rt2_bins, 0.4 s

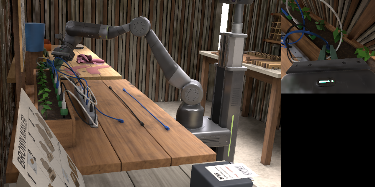R 747 -200 950, 49 51 -71, 71 -71 -1, 12. Base. Camera 843 1543 1275, -30 -92 -25, -95 30 5

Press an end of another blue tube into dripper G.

0 128 128 115 128 128 128 254 128 128 128
